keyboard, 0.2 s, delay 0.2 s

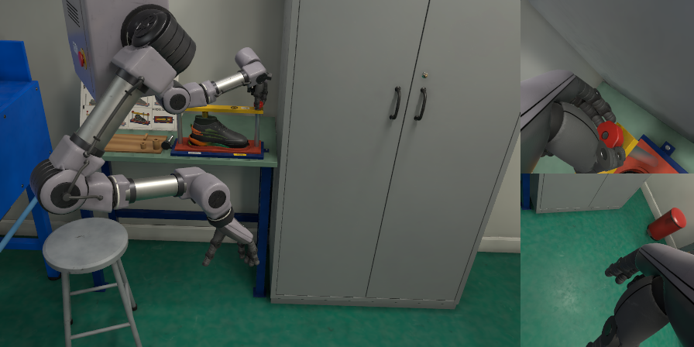R -54 808 922, -20 96 -22, 80 29 52, 96, tips 15 -12 123, 26 105 124, 5 106 125, -16 106 122, -40 102 103. L 26 702 1708, 0 100 0, -33 0 -94, 32, tips 16 -24 124, 22 -69 125, 5 -72 125, -11 -40 66, -27 -38 59. Base. Camera 1691, 2 51 86, 100 -4 0

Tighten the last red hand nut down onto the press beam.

L> a1 s1 e19 x19 thumb 1 -6 -4 index -1 4 -2 middle 0 2 -1 ring 0 0 -2
